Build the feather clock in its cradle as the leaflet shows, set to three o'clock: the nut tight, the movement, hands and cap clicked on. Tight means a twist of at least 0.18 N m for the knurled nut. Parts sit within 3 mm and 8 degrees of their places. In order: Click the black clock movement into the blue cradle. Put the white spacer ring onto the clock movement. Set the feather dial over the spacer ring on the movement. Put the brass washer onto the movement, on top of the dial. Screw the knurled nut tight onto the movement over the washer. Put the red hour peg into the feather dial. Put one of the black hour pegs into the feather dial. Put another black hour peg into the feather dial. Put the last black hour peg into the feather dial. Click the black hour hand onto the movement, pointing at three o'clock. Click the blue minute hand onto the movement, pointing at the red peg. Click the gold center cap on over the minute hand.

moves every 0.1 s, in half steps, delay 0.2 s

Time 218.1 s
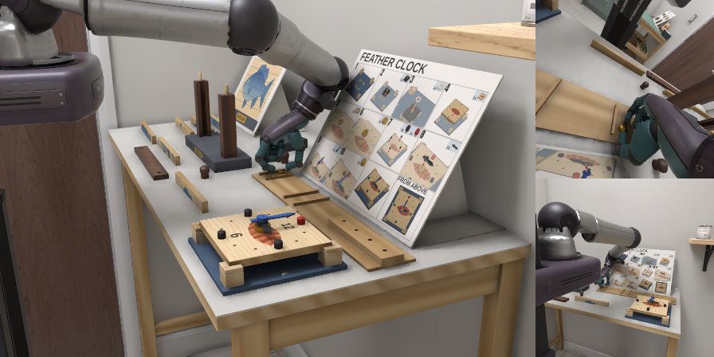C519 R504601553500600500401500488011t517528606i518565608m506543574r490540566l478539560e490517490

R499506498
hold
Ri499501499
hold
Rt500505500i500495500
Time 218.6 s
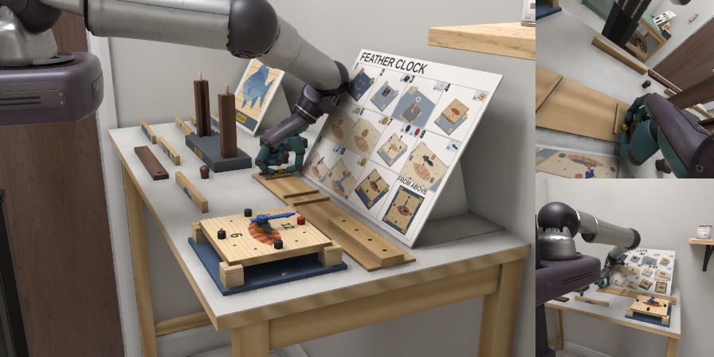C519 R504603553500600500401500488011t517528606i518565608m506543574r490540566l478539560e490518490

Ri500496501
Ri500496500
Rt500502500i501495500
Ri501495500
Rt500501500i501495500
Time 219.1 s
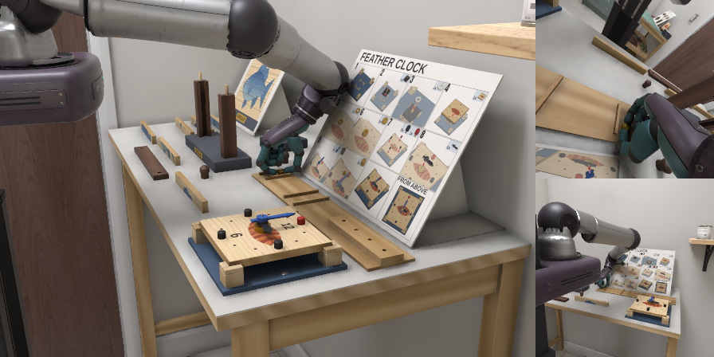C519 R504603553500600500401500488004t517533606i518561608m506543574r490540566l478539560e490518490

Rt500498499i500499499
Rt500501498i500498498m500500499r500500499l501500499
Rt501504497i501496497m500500497r500500497l501500497
Rt501506498
Rt501506498i501495498m500500497r500500497l501500497
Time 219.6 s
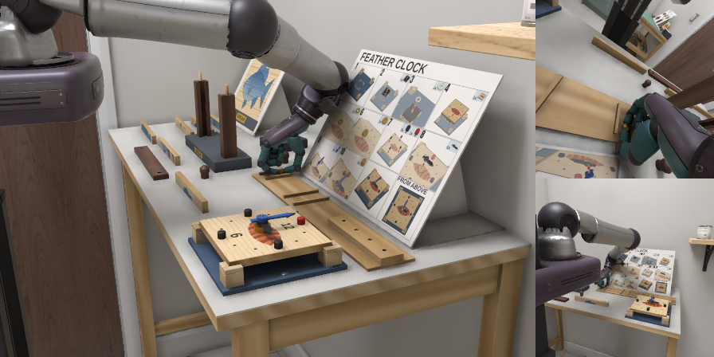C519 R504603553500600500401500488002t518533605i519558607m506543573r490540565l479539559e490518490

Rm500500497r500500497l501500497
Ri500494498m500500497
Rm500500497r500500497l500500498
Rm500500497r500500497l500500498
hold
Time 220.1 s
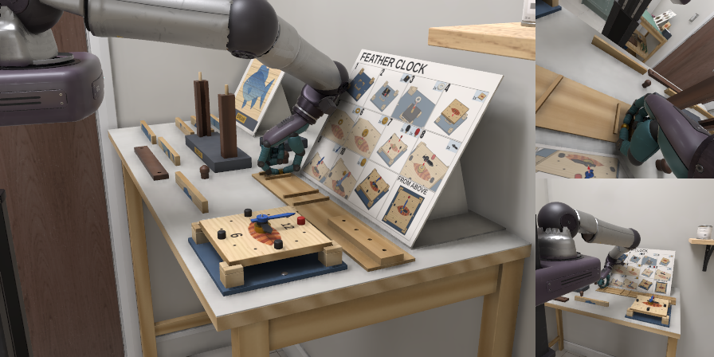C519 R504603553500600500401500488001t518534606i518557608m506543568r490540560l479539554e490518490

Ri501494497m500500497r500501498l500501498
R498496499
R498488499
R498480499m500501498r499501499l500501499
R499474496
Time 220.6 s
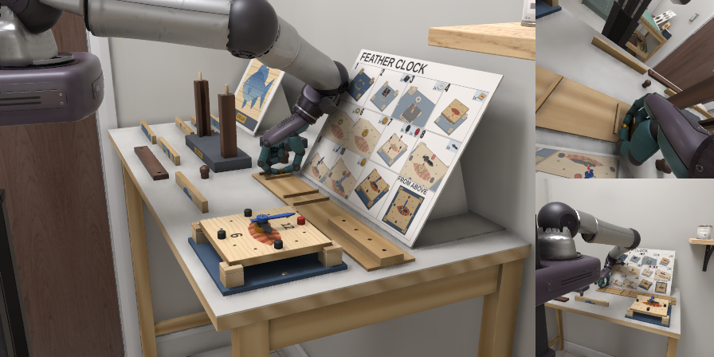C519 R504602553500600500401500488001t518534606i518557608m506543565r490541558l479540552e490518490

R496466480502500493500
R492452452505500480500m500501499r500501499l500501499
R487444420506500469500
R482448395507500467500e484430361
R480458381506500469500e468438357
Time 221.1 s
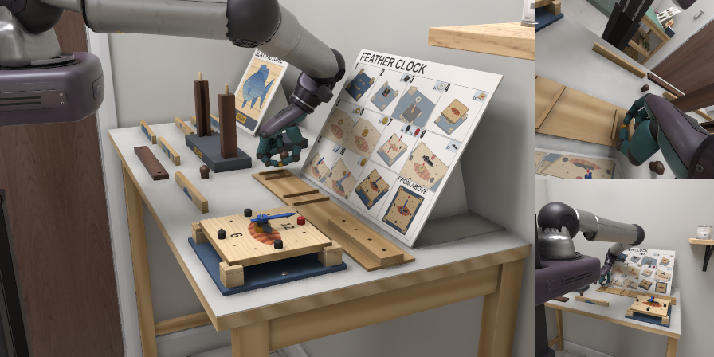C519 R503594547510600501401510488002t518534606i518557608m506545563r490542556l478542551e491509479

R482466376505500476500e461448366
R484472375503500480500e454454378
R486474375502500487500
R484482375501500489500
R486482375
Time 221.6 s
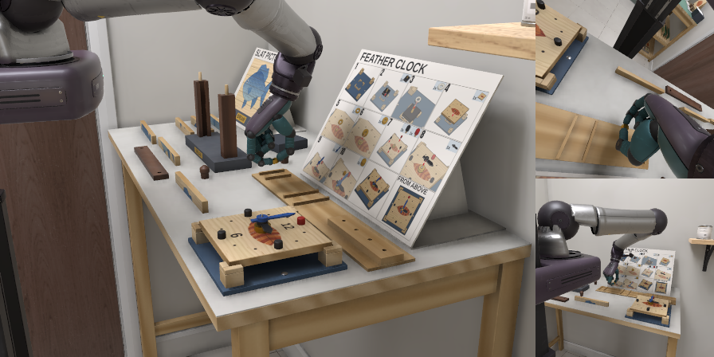C519 R500587519528596505405529489002t518534606i518557608m506545562r490542556l478542550e482497450

R484484375
R488484374499500502500e429476415
R488488374498500507500e429482423
R489488376497500511500e435488436
R489490376496500516500e440486445
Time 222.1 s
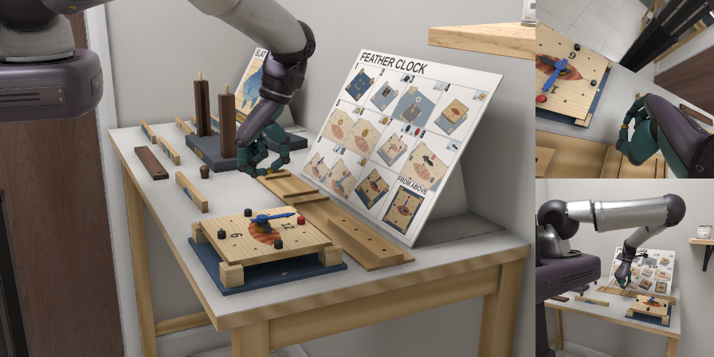C519 R498584494529595505405530489002t518534606i518557608m506545562r490542556l478542550e467491430

R489492376495500520500e450492456
R490498380495500524500
R493502390494500529500
R494506408494500529500
R497510432495500524500
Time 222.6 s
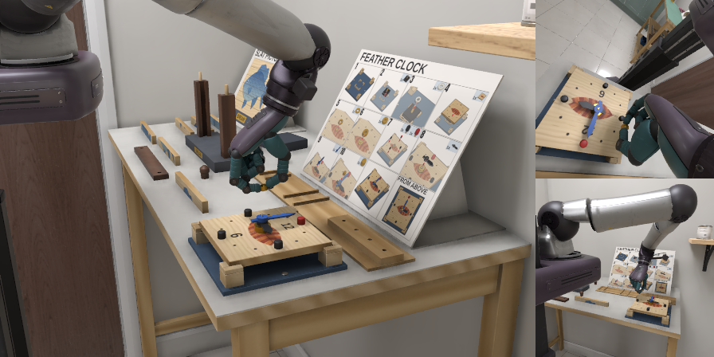C519 R496583468514599503402515488002t518534606i518557608m506545562r490542556l478542550e457489421

R496512457495500518500
R498512478495500512500
R497508490498500507500
R499506496
hold
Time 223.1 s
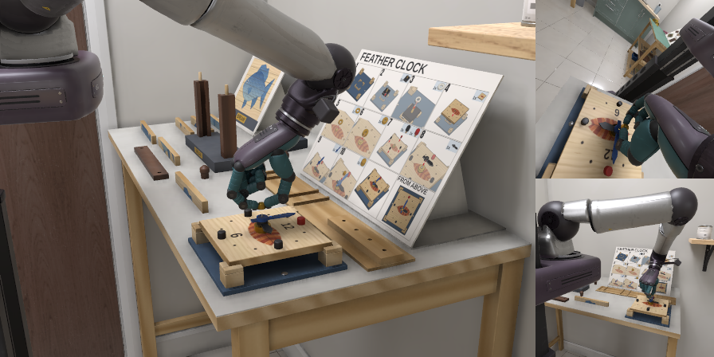C519 R495585458501600500401501488002t518534606i518557608m506545562r490542556l478542550e458492422

R498500501498500501500
hold
hold
hold
hold
